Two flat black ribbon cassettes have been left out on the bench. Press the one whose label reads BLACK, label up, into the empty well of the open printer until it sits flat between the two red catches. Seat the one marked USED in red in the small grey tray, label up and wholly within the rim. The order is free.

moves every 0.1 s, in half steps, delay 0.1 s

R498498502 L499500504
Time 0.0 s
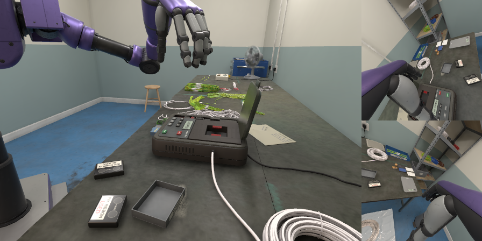C520 R364520326500600500554500416168t526482716i537682718m507683719r478684713l451681680e242454291 L496512433500600500446500584168t526518716i537318718m507317719r478316713l451319680e457521547

Li499500500m500503500
Li496500500m500534497r500518502l500504502
R498498502 Li493500499m501576474r501572489l503539511
Li492500499m503592433r503602448l510593492
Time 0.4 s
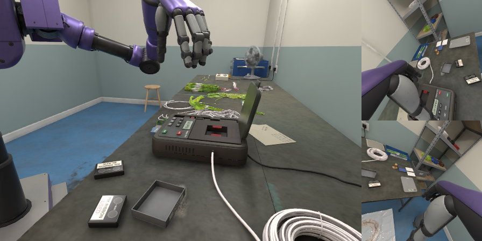C520 R364520326500600500554500416168t526482716i537682718m507683719r478684713l451681680e242454291 L496513433500600501446499584162t526518716i534318718m507342717r478330714l451324682e457521547

Li494499499m503563427r504583408l513603443
Lm503525451r503535422l508562421
Li499500500m501506482r501505461l502514441
Lm500501489l500499479
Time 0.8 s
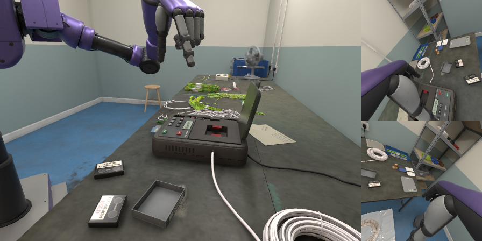C520 R364520326500600500554500416168t526481716i537682718m507683719r478684713l451681680e242454291 L496512433500600501446500584122t526519716i527317717m511424639r482430621l463435619e457521547

Lr501500497l502500496
Ll501500497
Ll501500497
Lt500498501i500507502l500498496
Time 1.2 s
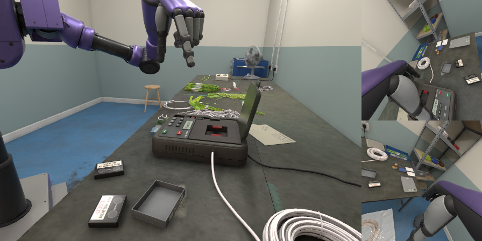C520 R364520326500600500554500416168t526481716i537682718m507683719r478684713l451681680e242454291 L496513433500600501446500584122t526519716i527317717m510424631r483430616l463433607e457521547

L493504491500496500500t500490501i500517502
L484512476498490500500t500487502i500517502
L477524457498486502500t500487501i500512500
L472530446498482502500i500511500
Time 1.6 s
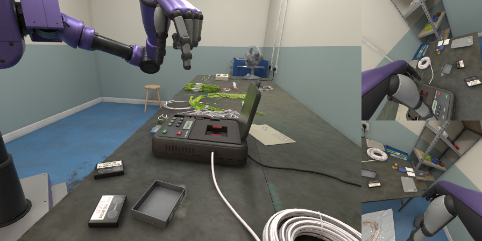C520 R364520326500600500554500416168t526482716i537682718m507683719r478684713l451681680e242454291 L494515429499600500441499581103t526508718i527335720m510424631r483430615l463432604e457520547

L466536434496478501500i500511500
L463540425492476501500t500495499i500511500e516504447
L460544419492474501500t500489500i500511500e517526421
L459546415490474501500t500489500i500511500
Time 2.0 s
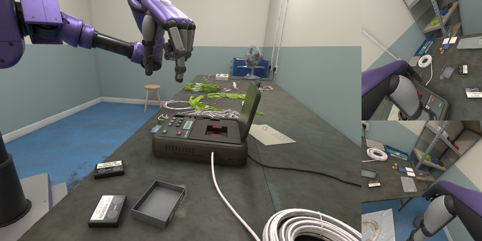C520 R363520326500600500554500416168t526481716i537682718m507683719r478684713l451681680e242454291 L488523413497600500428498569087t527500718i527350720m510424631r483430615l463432604e460516542

L457544413490474501500t500490500i500505500e513528411
L457544415492474501500t500490500i500505500e511526407
L459542417490474501500t500490500e503536400
L457546415490476501500t500490500e501530401
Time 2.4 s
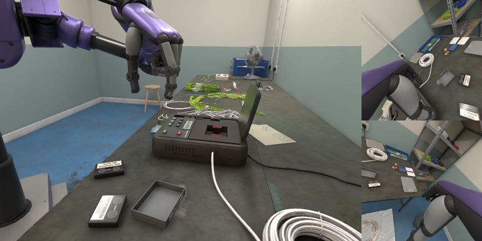C520 R363520326500600500554500416168t526481716i537682718m507683719r478684713l451681680e242454291 L479534392496600495413499550066t527484718i527360720m510424631r483430615l463432604e464522519

L457546415492476501500t500499500i500504500m500500499e499524397
L457544415492476501500t500501500i499500500e497518395
L457548417492474501500t500499500i500501500e488530393
L460554421492474501500t500490499i500507499m501500497r500499497l500500497
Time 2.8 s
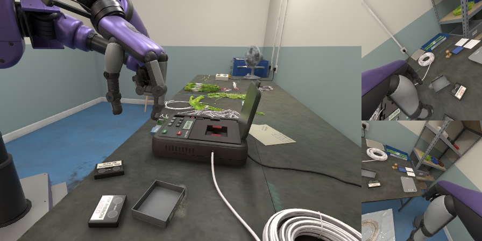C520 R363520326500600500554500416168t526481716i537682718m507683719r478684713l451681680e242454291 L471544376497600492406499533063t526481718i526362720m510424630r483430615l463432604e464524504

L462560423494476501500t500496500i500499500m501500500r500499500l501500500
L463564427494476499500t500499500m500500501
L467570438494476499500l500500502
L470576450494478499500
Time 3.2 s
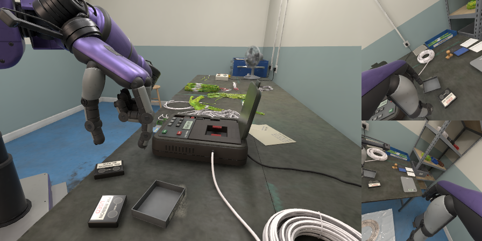C520 R363520326500600500554500416168t526481716i537682718m507683719r478684713l451681680e242454291 L464559358498599487401500511058t526476718i526361720m511424630r483429615l463432604e457537480

L479574465494484499500e466540461
L487566478496488499500
L493550491496492499500
L496538499
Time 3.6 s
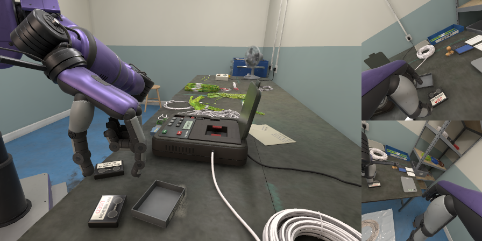C520 R364520326500600500554500416168t526481716i537682718m507683719r478684713l451681680e242454291 L461573352500599486400500501058t527476718i526361720m511424630r483429615l462432605e452543475

L498520500498498500500
L498506502
hold
hold
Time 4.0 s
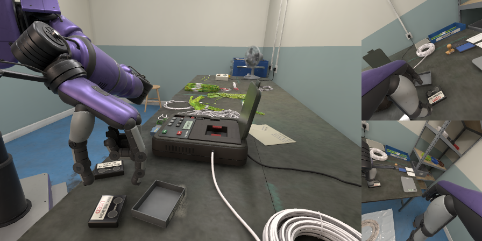C520 R364520326500600500554500416168t526482716i537682718m507683719r478684713l451681680e242454291 L461577351500599485400500499058t527476718i526361720m511424630r483429615l462432605e450546475

hold
hold
hold
L498496502
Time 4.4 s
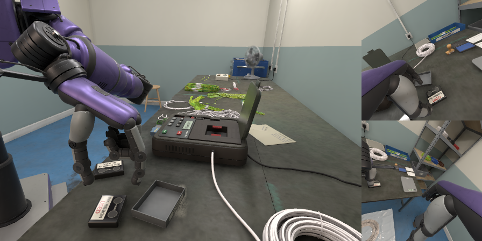C520 R364520326500600500554500416168t526482716i537682718m507683719r478684713l451681680e242454291 L461577351500599485400500500058t527476718i526361720m511424630r483429615l462432605e450546475

hold
hold
hold
L496516499t500494500i500505500
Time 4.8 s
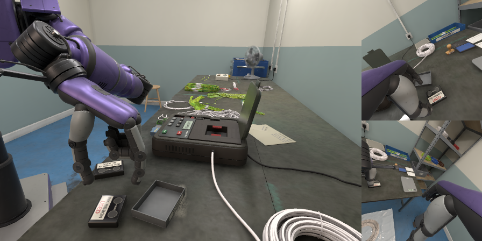C520 R364520326500600500554500416168t526481716i537682718m507683719r478684713l451681680e242454291 L461576352500599485400500500058t527476718i526361720m511424630r483429615l462432605e450546475

L493536495
L493550493t500494500i500505500
L495548495t500496500i500506500e488516498
L496540499t500496500i500506500e492512499
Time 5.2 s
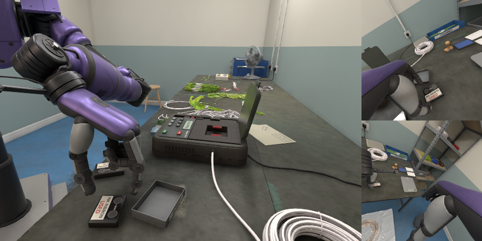C520 R364521326500600500554500416168t526482716i537682718m507683719r478684713l451681680e242454291 L460585350500599485400500500049t527470718i526366720m511424630r483429615l462432605e448548476

L498530502498500498500t500496500i500506500
L498518502t500496500i500506500
L498510502t500495500i500506500
L498504502t500495500i500506500
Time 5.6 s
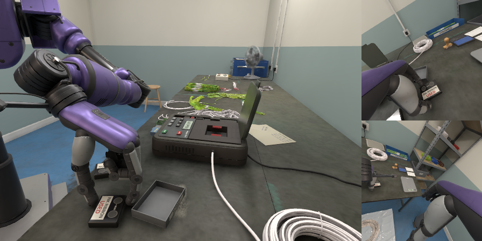C520 R364520326500600500554500416168t526482716i537682718m507683719r478684713l451681680e242454291 L460591350500599484400500500040t527465718i527374720m511424630r483429615l462432605e447550478

Lt500493500i500502500
Lt500494499i500505499l501500499
Lt500488498i500511498m500500496r499500496l501499496
Lt501482497i501517497m500501494r499500495l501499495
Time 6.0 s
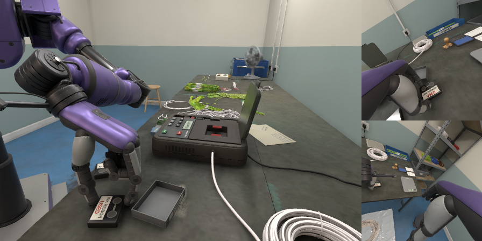C520 R363520326500600500554500416168t526482716i537682718m507683719r478684713l451681680e242454291 L459591350500599484400500500038t527464718i527376720m511424629r483429614l463431603e447550478

Lt501481496i502517496m500501494r500500495l501499496
L500500502t501479496i502519496m500500494r500499495l501499496
L500484502m500500494r500499495l501499496
L500462502m500500495r500499495l501499496
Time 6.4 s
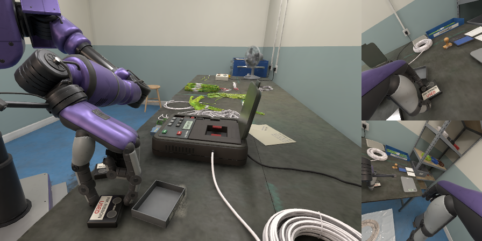C520 R364520326500600500554500416168t526481716i537682718m507683719r478684713l451681680e242454291 L459591350500599484400500500036t527463718i526377719m511424621r483429608l463430598e447550478

L505440503502502500500m500500495r500499495l500499496
L515428504504506499500m500500495r500499495l500499496
L539426506510514499500m500499495r499499495l500499496e527450478
L562436509516520500500e534438485
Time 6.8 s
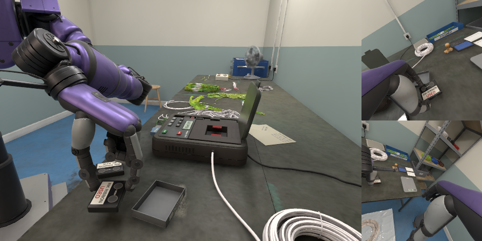C520 R363520326500600500554500416168t526482716i537682718m507683719r478684713l451681680e242454291 L462578350500599486400501503036t526463718i526377719m511424614r483428602l462428592e449547476

L576454511520524499500m500498497r499498497l500499497e533442493
L581476512520526499500e526454500
L579494513518524497500m500498498r500497498e521464505
L573500514513522494500
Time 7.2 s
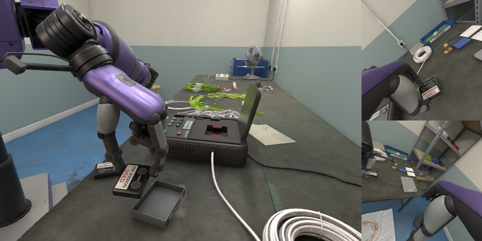C520 R364520326500600500554500416168t526481716i537682718m507683719r478684713l451681680e242454291 L478571353500600503402499521037t526463718i526377719m511422610r482426598l461427589e457534476

L560504511511520492500
L546508509509516493500
L531512507505512493500
L519514505501508494500
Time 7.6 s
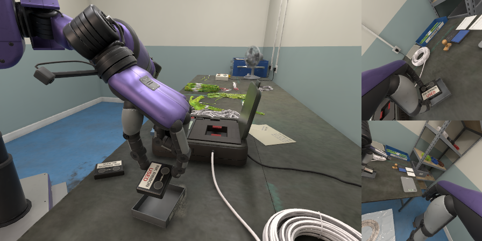C520 R364520326500600500554500416168t526481716i537682718m507683719r478684713l451681680e242454291 L491573356503599514406498535038t526463718i526377719m511421609r483425598l461427589e461528478

L507510505499504496500
hold
L498498502
hold
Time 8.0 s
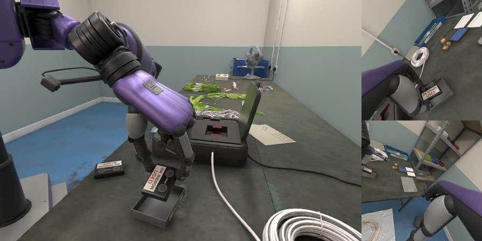C520 R364520326500600500554500416168t526482716i537682718m507683719r478684713l451681680e242454291 L493574356505599515407499538038t526463718i526377719m511421609r483425598l461427589e461528480

hold
L495504497
L495510493498502500500
L495520493
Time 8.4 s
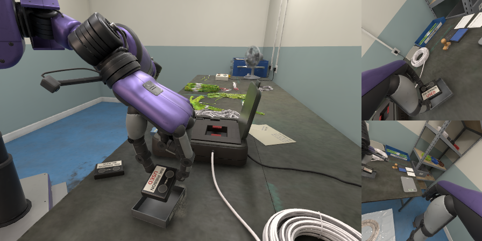C520 R364520326500600500554500416168t526481716i537682718m507683719r478684713l451681680e242454291 L492575356505599514407499538038t526463718i526377719m511421609r483425598l461427589e461528480

L497526496498502500500
L496528499
L498526500
L498520500
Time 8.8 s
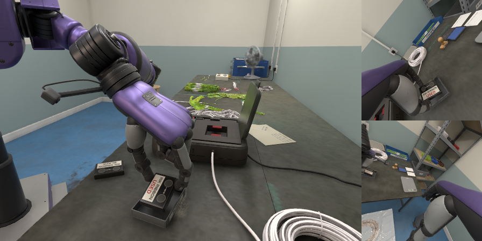C520 R364520326500600500554500416168t526481716i537682718m507683719r478684713l451681680e242454291 L492582354505599514408499539038t526463718i526377719m511421609r483425598l461427589e460531480

L498514500
L498508502
L498504502
hold
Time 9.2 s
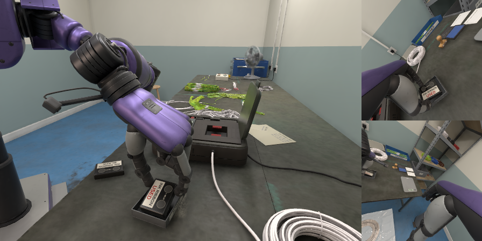C520 R364520326500600500554500416168t526482716i537682718m507683719r478684713l451681680e242454291 L492585354505599514408500539038t526463718i526377719m511421609r483425598l461427589e459532481

hold
hold
Lt500490499i501509499
Lt500499500i500501500l500500501
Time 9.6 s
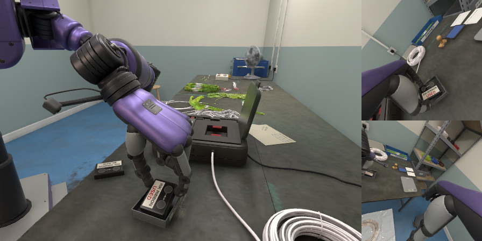C520 R364520326500600500554500416168t526481716i537682718m507683719r478684713l451681680e242454291 L492585354505599513408500539038t526463718i526377719m511421609r483425598l461427589e459533481

Lt500502500i500499500l500500501
Lt500503500i500498500l501500500
Lt500503500i500497500l501500500
Lt500506500i500492500m500501505r500501503l501501503
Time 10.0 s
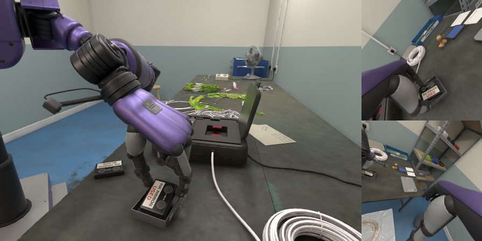C520 R364520326500600500554500416168t526482716i537682718m507683719r478684713l451681680e242454291 L492585354505599513408500539042t526466718i526374720m511421609r483425598l461427589e459533481

Li500492500m500501510r500501506l500500506
Lt500503500m500501510r500502506l501502506
Lm500500511r500503511l502505507
Lm500501509l502504506
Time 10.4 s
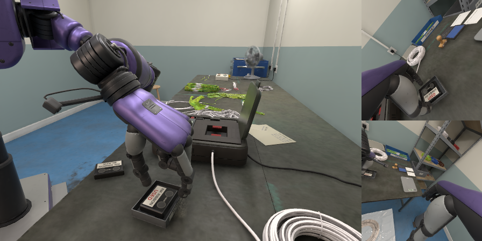C520 R364520326500600500554500416168t526481716i537682718m507683719r478684713l451681680e242454291 L492585354505599513408500539051t526471718i526366720m511423622r483428606l462430597e459533481

Lt500499500m500501508r499499506l500499505
Lr500500504l501500503
L498492502r500501503l501500503
L498478502e501490480
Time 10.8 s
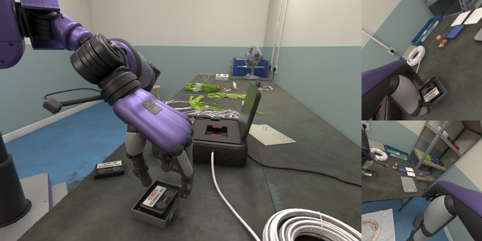C520 R364520326500600500554500416168t526481716i537682718m507683719r478684713l451681680e242454291 L492585354505599513408500539050t526470718i526366720m511424629r483428614l462431602e459533481

L500462502r500501501l500500502
L500444502
L498438500
L498436500
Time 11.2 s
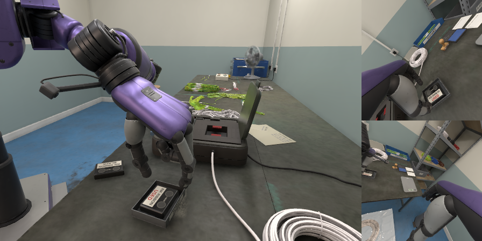C520 R364520326500600500554500416168t526482716i537682718m507683719r478684713l451681680e242454291 L492576354506599513408500539050t526470718i526366720m511424630r483430615l462432604e461529481

L498444500l501500500
L498456502
L498472502
hold
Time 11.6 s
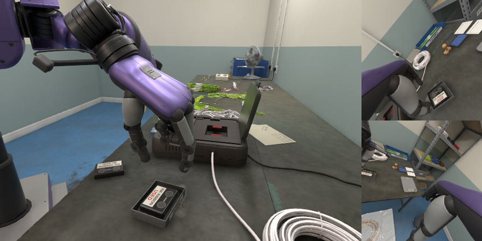C520 R364520326500600500554500416168t526482716i537682718m507683719r478684713l451681680e242454291 L492565354505599513408500539050t526470718i526366720m511424630r483430615l463432604e462526478

hold
hold
hold
L495480505498504500500t500503500i500497500
